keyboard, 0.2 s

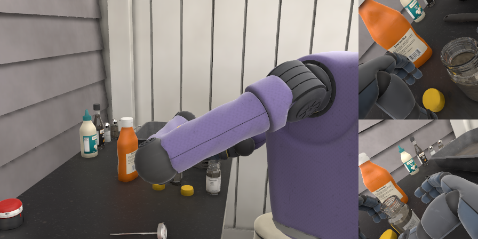R 21 422 1075, -79 33 -52, -54 1 84, 66, tips 17 -1 105, 26 81 107, 7 81 107. L -65 438 994, 0 100 0, 91 0 -42, 61, tips 17 -1 105, 26 -78 106, 7 -78 106. Camera 488, 0 26 97, 100 -1 0

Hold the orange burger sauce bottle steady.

L> w1 x1
